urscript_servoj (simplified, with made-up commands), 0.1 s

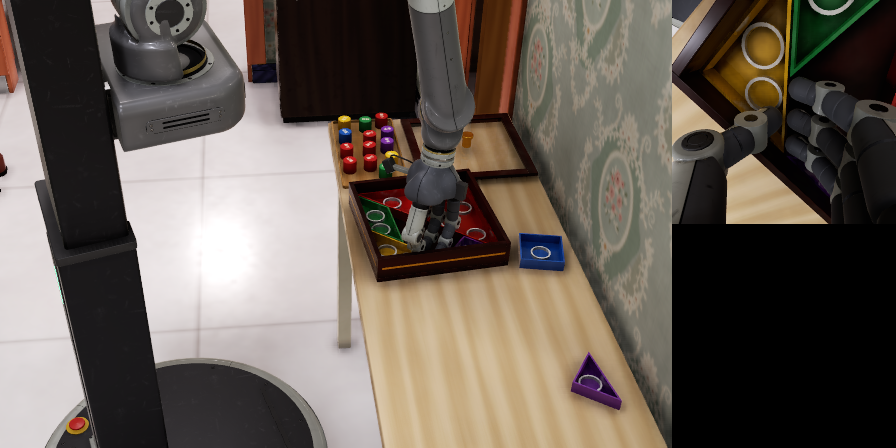R joints -2 66 -9 106 7 19 -52, 485 -70 725, -14 -8 -99, 82 55 -16, 3, tips 0 -14 175, 30 13 178, 0 13 178, -30 13 178. Torso joints 871. Base. Camera -187 -1288 1814, 30 74 -60, 93 -38 0
servoj([-0.0408, 1.1548, -0.1577, 1.8458, 0.1237, 0.3382, -0.9119])
rq_move(249)
set_thumb([0.000, -0.014, 0.175])
set_index([0.030, 0.013, 0.178])
set_middle([0.000, 0.013, 0.178])
set_ring([-0.030, 0.013, 0.178])
set_torso([0.871])
set_base([0.000, 0.000, 0.0000])

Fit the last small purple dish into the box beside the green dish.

servoj([-0.0427, 1.1226, -0.1615, 1.8685, 0.1133, 0.3480, -0.9194])
rq_move(246)
set_thumb([0.000, -0.016, 0.175])
set_base([0.000, 0.000, 0.0001])
